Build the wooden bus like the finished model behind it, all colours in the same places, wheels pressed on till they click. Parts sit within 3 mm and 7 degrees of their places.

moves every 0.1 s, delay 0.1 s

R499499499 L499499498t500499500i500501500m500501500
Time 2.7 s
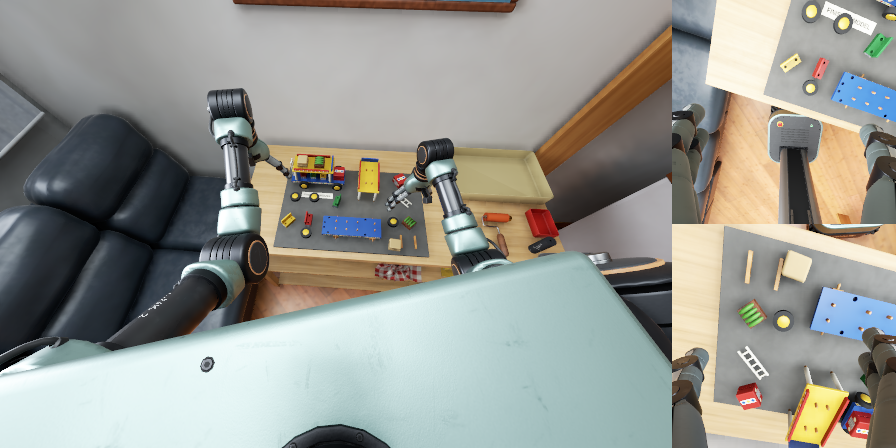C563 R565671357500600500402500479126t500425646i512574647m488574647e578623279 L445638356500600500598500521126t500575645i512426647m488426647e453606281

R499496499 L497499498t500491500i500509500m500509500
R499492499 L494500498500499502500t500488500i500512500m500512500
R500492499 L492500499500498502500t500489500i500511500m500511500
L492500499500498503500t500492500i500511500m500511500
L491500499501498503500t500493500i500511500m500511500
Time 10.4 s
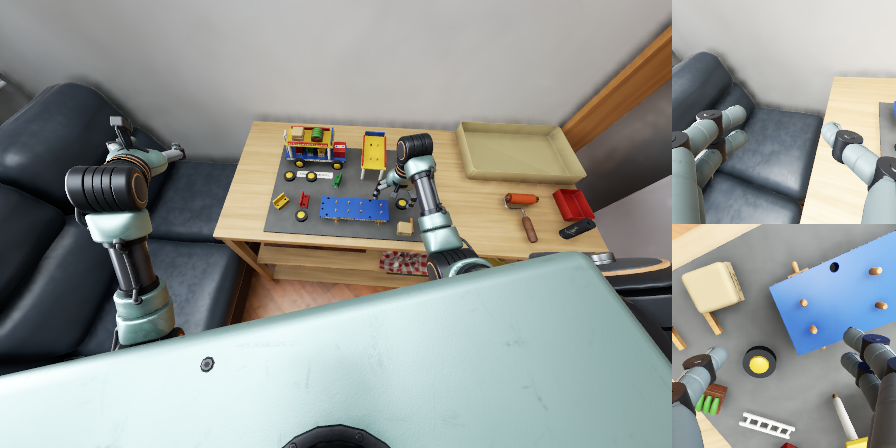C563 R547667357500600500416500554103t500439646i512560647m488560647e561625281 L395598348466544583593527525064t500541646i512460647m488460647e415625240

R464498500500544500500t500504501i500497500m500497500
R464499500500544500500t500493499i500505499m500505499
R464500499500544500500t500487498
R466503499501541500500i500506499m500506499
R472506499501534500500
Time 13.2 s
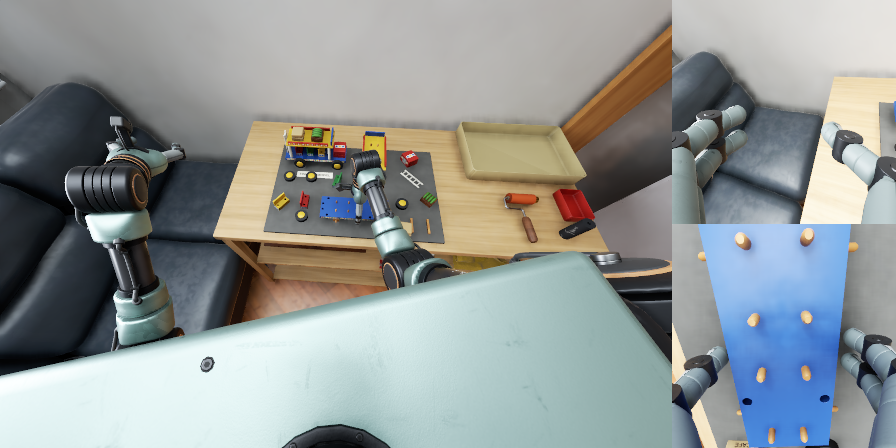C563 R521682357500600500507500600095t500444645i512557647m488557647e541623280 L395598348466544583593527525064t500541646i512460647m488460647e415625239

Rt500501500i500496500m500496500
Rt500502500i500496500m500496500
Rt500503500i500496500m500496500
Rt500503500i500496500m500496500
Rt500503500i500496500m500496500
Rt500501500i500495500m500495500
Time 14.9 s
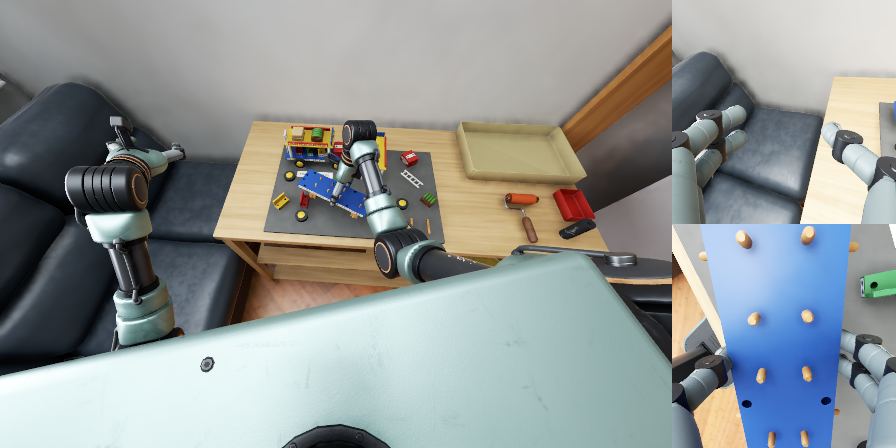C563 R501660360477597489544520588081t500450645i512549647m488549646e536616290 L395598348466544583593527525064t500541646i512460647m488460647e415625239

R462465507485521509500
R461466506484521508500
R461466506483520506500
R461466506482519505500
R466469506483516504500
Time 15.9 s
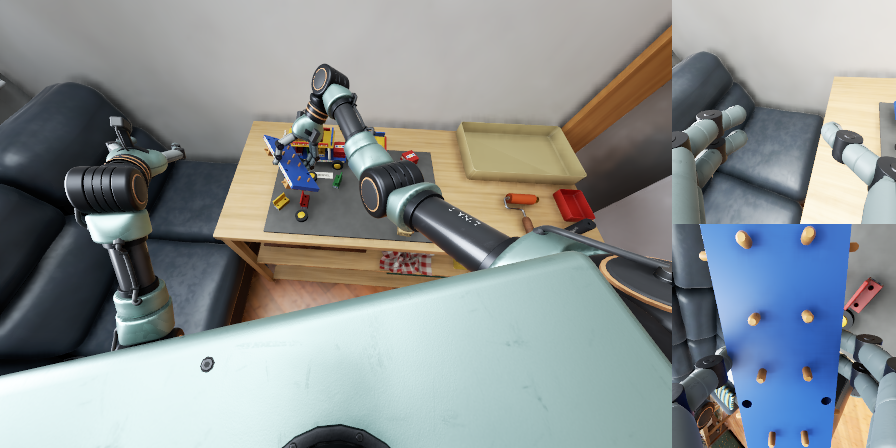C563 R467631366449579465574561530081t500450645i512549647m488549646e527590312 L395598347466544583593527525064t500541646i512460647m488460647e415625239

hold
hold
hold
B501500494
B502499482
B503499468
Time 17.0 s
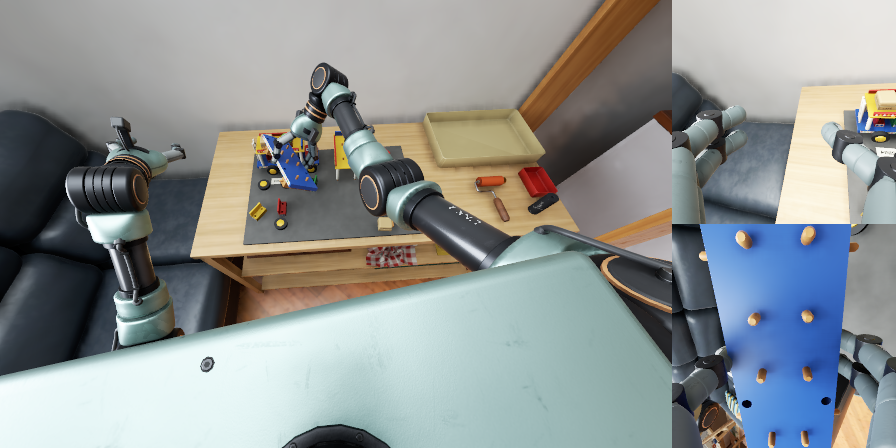C563 R467631366449579465574561529081t500450645i512549647m488549646e527589312 L395598347465543583593527525064t500541646i512460647m488460647e416626239

B507496419
B507496420
B507496419
B507497424
B506497430
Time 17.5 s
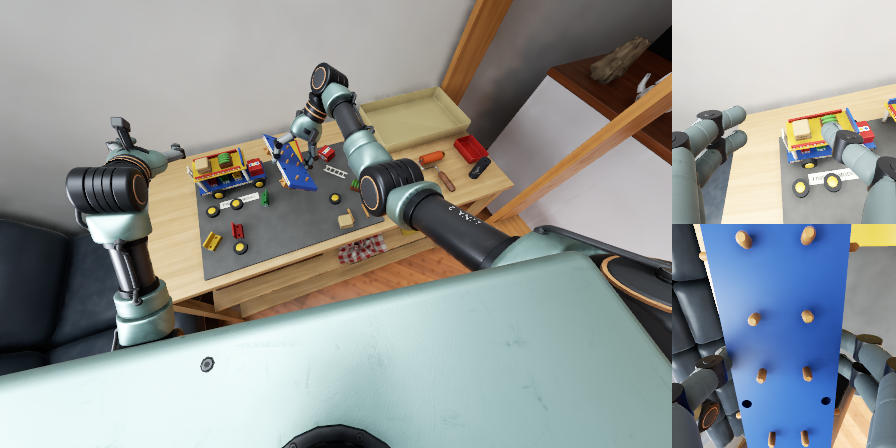C563 R467631366449579465574561529081t500451645i512549647m488549646e527589312 L395598347465543583593527525064t500541646i512460647m488460647e415625239

B506498440
B505498449
B504498461
B502498475
B501499488
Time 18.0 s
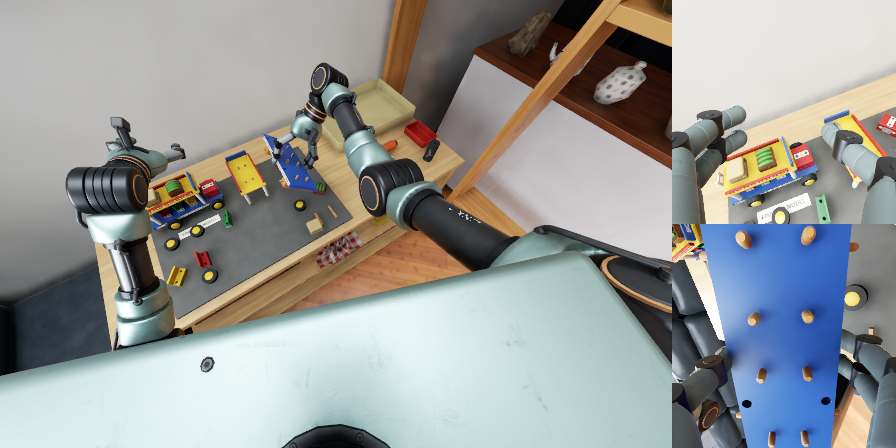C563 R467631366449578465574561529081t500451645i512549647m488549646e527590311 L395598347465543583593527525064t500541646i512460647m488460647e415625239

hold
hold
hold
hold
hold
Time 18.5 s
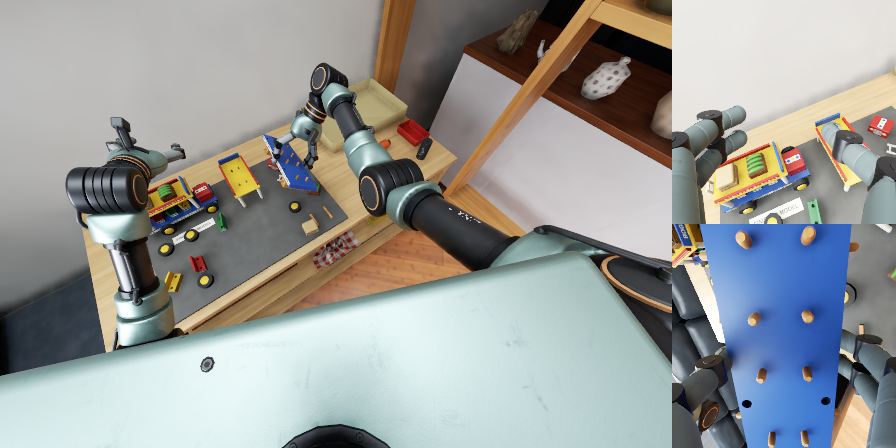C563 R467631366449579465574561529081t500451645i512549647m488549646e527589312 L395598347465543583593527525064t500541646i512460647m488460647e415626239

hold
hold
hold
L501504494498500498500t500498500i500501500m500501500
L501510489496499496500t500493500i500505500m500505500
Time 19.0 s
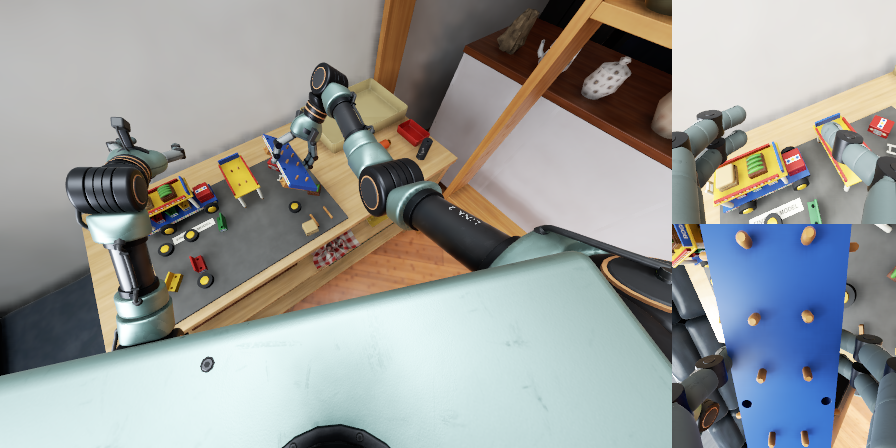C563 R467631366449579465574561529081t500451645i512549647m488549646e527589312 L395598347465543583593527525064t500541646i512460647m488460647e415625239

L500522480491499493500t500497500i500502500m500502500
L500531473488498490500t500501500
L499541465484497487500t500503500i500499500m500499500
L500546461482495485500t500502500
L500549459480494485500
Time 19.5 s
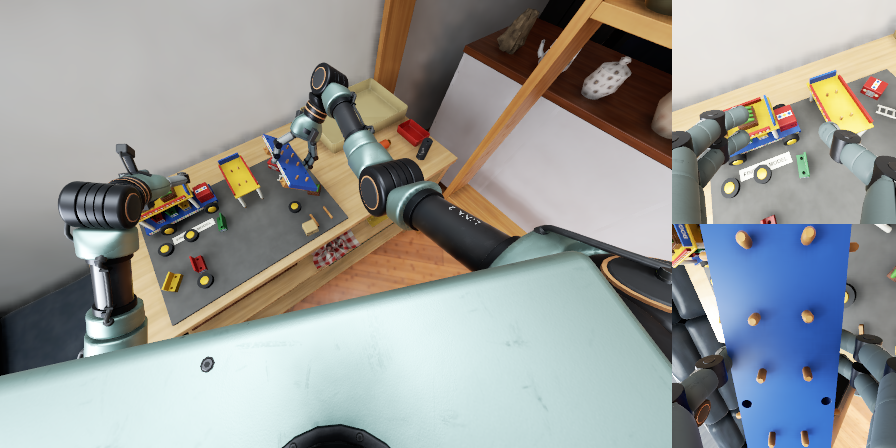C563 R467631366449579465574561529081t500451645i512549647m488549646e527589312 L395614335472564571596516524060t500539646i512462647m488462647e406623229

L500550458479493485500
L500550459479493486500
L500551460480492486500
L500550462480491487500
L499552460479490488500
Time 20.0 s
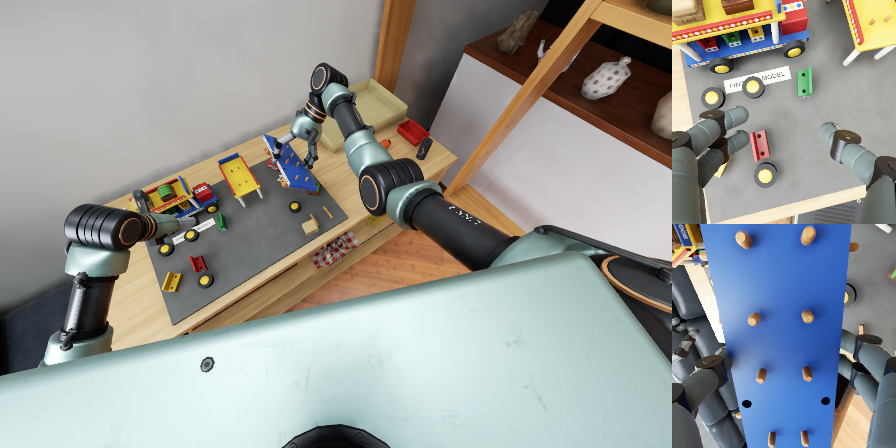C563 R467631366449579465574561529081t500451645i512549647m488549646e527589312 L395641314484590541594501533060t500539646i512462647m488462647e395616216

L500551461480490489500
L500552462480490490500
L500549467482491491500
L501545473485492493500
L501533482491495496500
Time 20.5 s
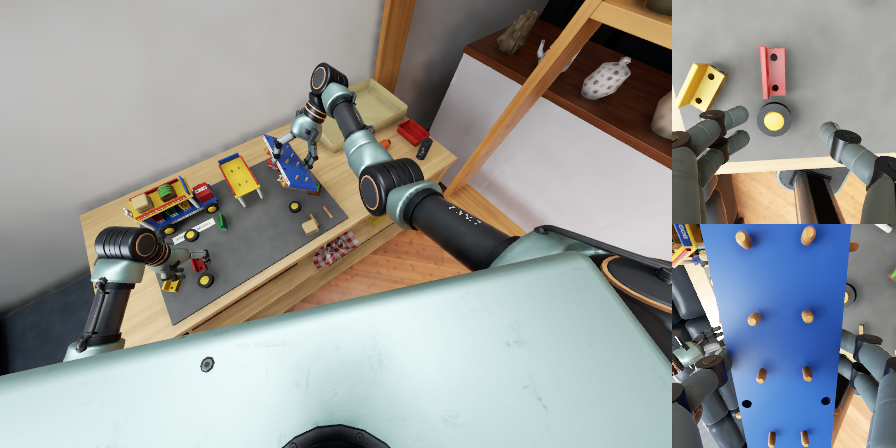C563 R467631366449579465574561529081t500451645i512549647m488549646e527589312 L395668295498600507587499549060t500539646i512462647m488462647e398617212

L501521490496497499500
L501509496499499500500
hold
hold
hold
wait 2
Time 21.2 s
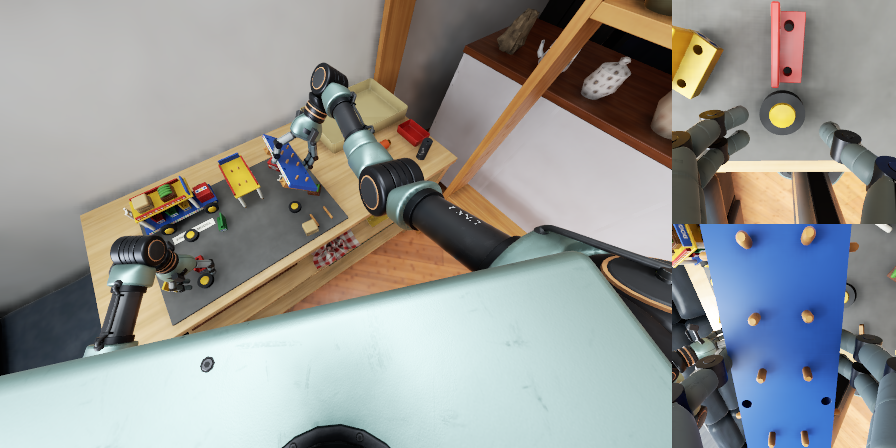C563 R467631366449579465574561529081t500451645i512549647m488549646e527589312 L395676291500600500585500552060t500539646i512462647m488462647e402620211

L501498501
L502498501
hold
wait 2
L501503499
L500508498
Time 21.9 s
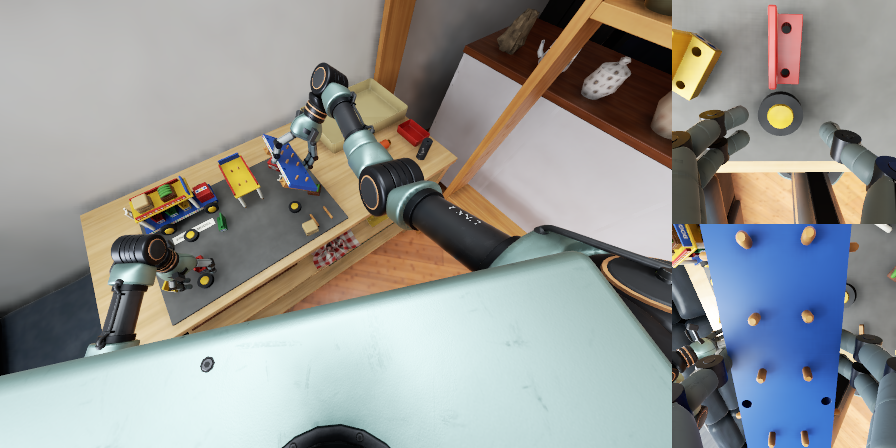C563 R467631366449579465574561529081t500451645i512549647m488549646e527589312 L395676292500600500585500552060t500539646i512462647m488462647e403620212

L500514498
L500516499
L501514499499500500500
L501510499t500496500i500504500m500504500
L501506499500500501500t500495500i500505500m500505500
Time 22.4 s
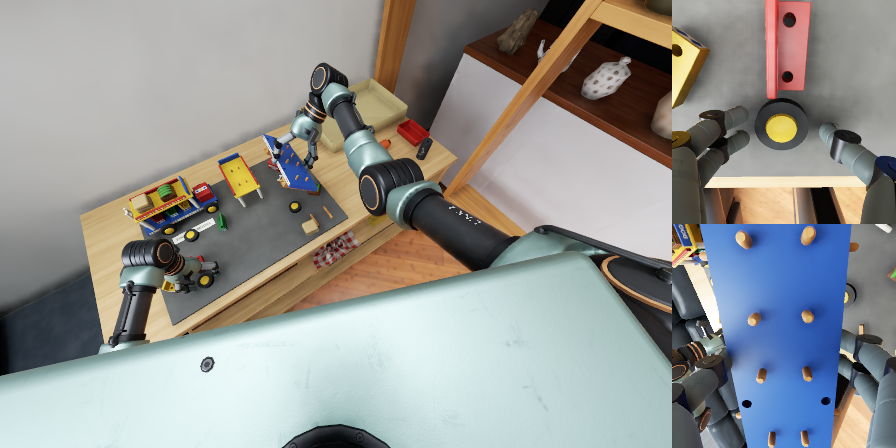C563 R467631366449579465574561529081t500451645i512549647m488549646e527589312 L395683291501600499585500552060t500539646i512462647m488462647e406622212

L500504499t500495500i500505500m500505500
Lt500495500i500505500m500505500
L501502499t500495500
Lt500495500i500505500
Lt500495500i500505500m500505500
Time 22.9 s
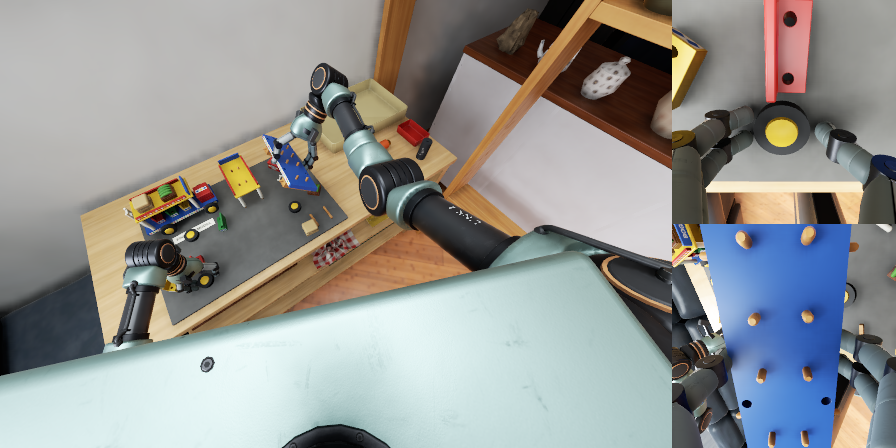C563 R466631366449579465574561529081t500451645i512549647m488549646e526589312 L395684292500600500585500552052t500535646i512467647m488465647e407623213

Lt500494500i500505500
Li500505500m500505500
Li500505500m500505500
Lt500494499i500505500m500505500
L500501498t500494499i500505500
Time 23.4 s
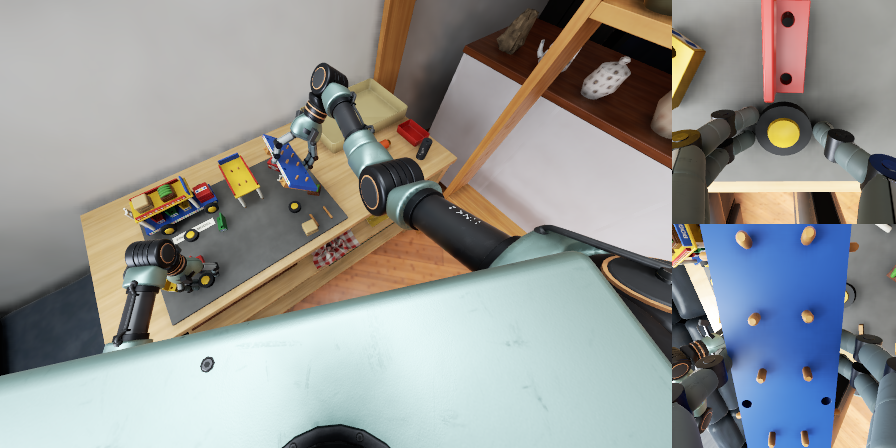C563 R467631366449579465574561529081t500451645i512549647m488549646e526589312 L395684292500600500585500552047t500534646i512471647m488467647e407623213

L502496500500500499500i500505500m500505500
L505488502501499498500t500501500i500500499m500505500
L512476508503498495500t500493499i500505499m500505499
L519466514505497492500t500477493i500516495m500516496
L526458521507497488500t500463484i500527490m500526491
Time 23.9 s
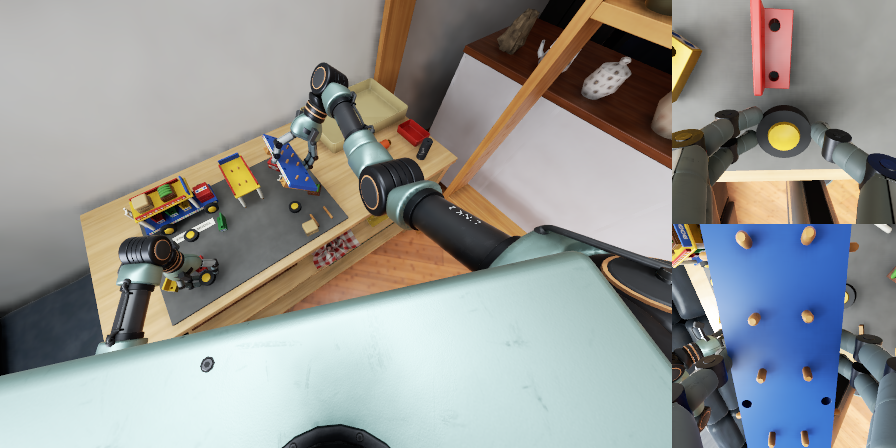C563 R467631366449579465574561529081t500451645i512549647m488549646e527589312 L398678294504600502584495554040t500530646i512475646m488471647e405622213

L532453526508497485500t500461480i500530488m500531488
L534454528508497484500t500461480i500531487m500532487
L537454529508497484500t500463481m500533487
L537455529508498484500
L538455529508500483500t500482491i500516494m500521492
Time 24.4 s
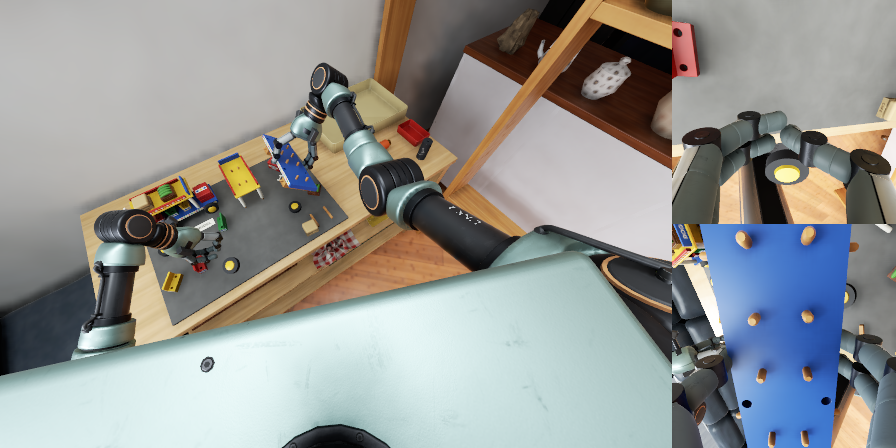C563 R467631366449579465574561529081t500451645i512549647m488549646e527589312 L415656308529594516576467556000t500500633i512497638m488493639e401620220

L538455531508501483500t500489497i500514496m500512497
L538458530507501483500t500515512i500491508m500491508
L539459530507502484500t500513511i500493507m500493507
L540459531507503484500t500505508i500496505m500496505
L541460532508504484500i500501502m500501502
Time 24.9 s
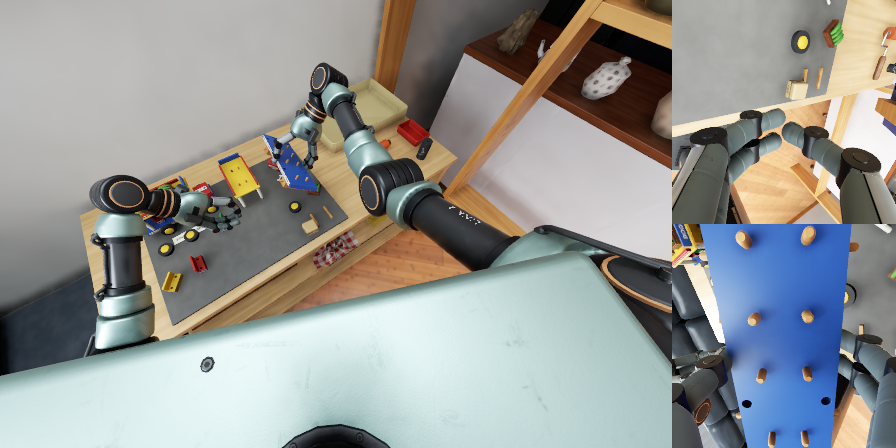C563 R467631366449579465574561529081t500451645i512549647m488549646e527589312 L437632326557577528562437547002t500509645i512492646m488490646e410623239

L541463531507505485500i500504500m500504500
L540469529506505487500m500505500
L536478524505505490500t500488494i500508496m500508496
L528490516503503494500t500476485i500518490m500518490
L518499509502501498500t500467475i500527483m500526484
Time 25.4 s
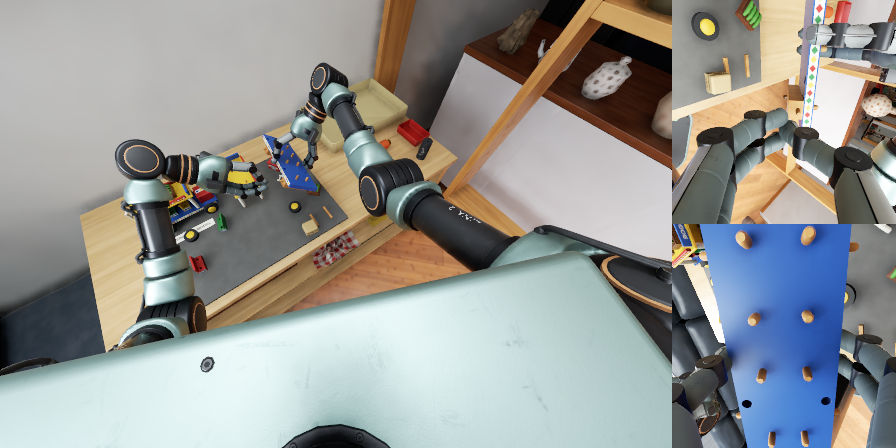C563 R467631366449579465574561529081t500451645i512549647m488549646e527589311 L454618339573562529552422536000t500503644i512496646m488495645e422623254

L509502503501500499500t500473481i500523487m500521488
L503501500t500482487i500516491m500515492
Lt500491493i500508496m500507496
Lt500496497i500503499m500502499
Lt500501500i500498501m500497501
Lt500507502i500494503m500493503
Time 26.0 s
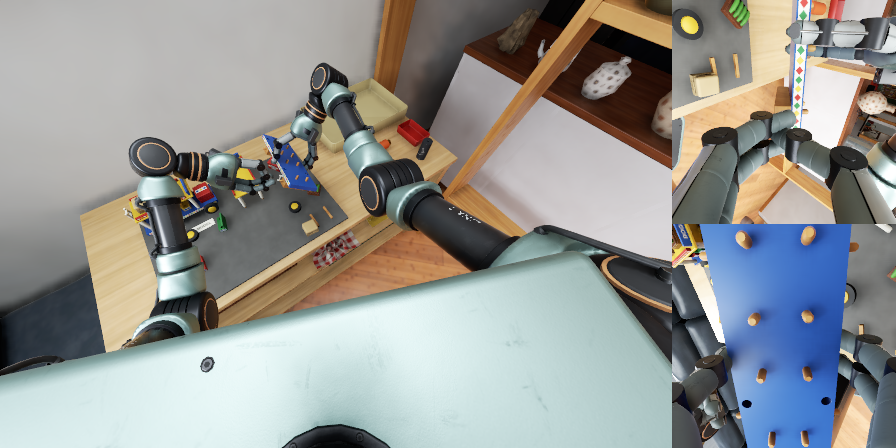C563 R467631366449579465574561529081t500451645i512549647m488549646e527590312 L458619341574560529551421535000t500497641i512501644m488499643e427623256

L501499498i500494503
hold
Lt500506502i500495502m500494502
Lt500506502
Li500494502
Lt500507503m500493503
L500496498t500507502i500493503
L500490498
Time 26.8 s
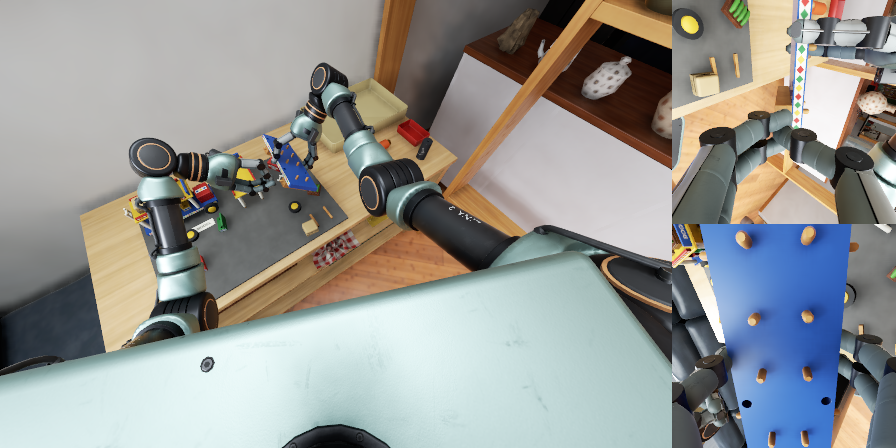C563 R467631366449579465574561529081t500451645i512549647m488549646e527589312 L458619341574560529551421535000t500500640i512499644m488497644e427623256

L501492499t500507502m500493503
L501502499t500507502m500494502
L501508499i500492503
Lt500506502m500499500
Lm500501499
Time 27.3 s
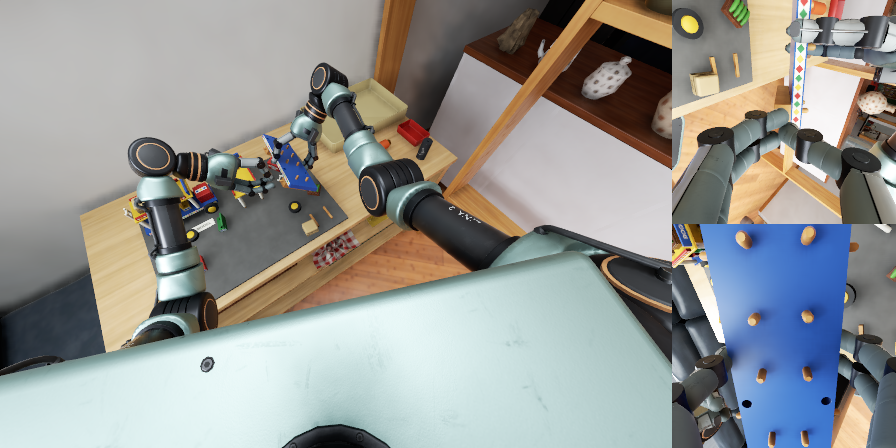C563 R467631366449579465574561529081t500451645i512549647m488549646e527589312 L457619341574561529551421535000t500506641i512494647m488490647e427623256

L501499499t500509502i500498501m500502500
Lt500506502i500500501m500504500
Lt500514502i500486500m500489500
Lt500519502i500479500m500480500
Lt500524501i500472499m500472500
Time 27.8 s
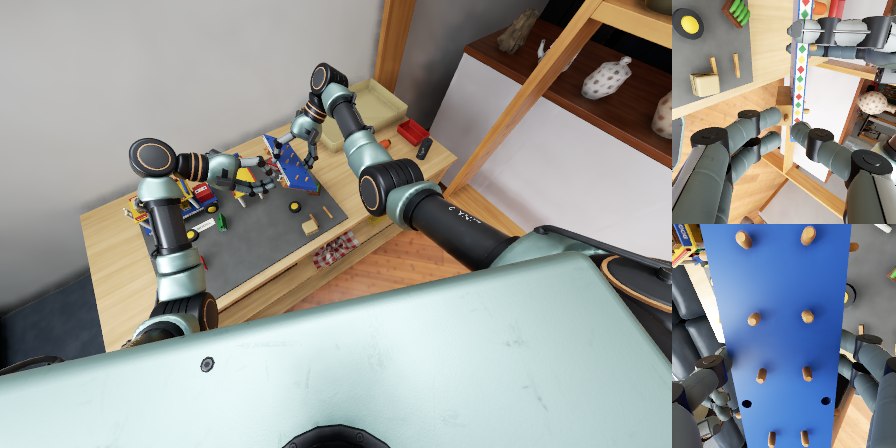C563 R467631366449579465574561529081t500451645i512549647m488549646e527589312 L458619341574561529551421535014t500518644i512486648m488488647e427624256

Lt500520501i500478500m500477500
Lt500512500i500487499
Lt500505500
Lm500498500
hold
Lt500499501i500501500
